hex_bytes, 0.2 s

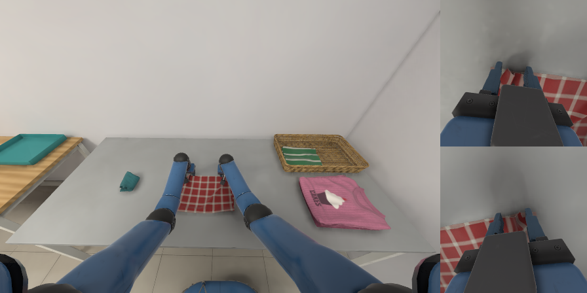R 36 774 584, 2 95 32, 100 0 -5, 46. L -199 775 595, 1 94 33, 100 0 -5, 46. Base. Head 0 42. Camera 1601, 0 67 74, 100 0 0

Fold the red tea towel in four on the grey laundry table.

80283A7F98008008008348017BE7F8800800800832800800800800800
